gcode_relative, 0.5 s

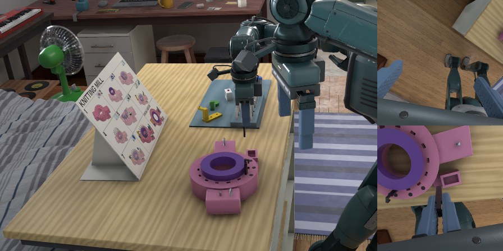R 379 -151 155, 0 -1 -100, -22 -97 1, 8. L 387 331 388, 0 0 -100, 0 -100 0, 110. Base. Camera 608 1077 800, -5 -89 -46, -99 11 -10

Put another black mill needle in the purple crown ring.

T1 G91 G1 X7.8 Y71.2 Z-39.6 A0.0 B0.2 C1.6 S5.3
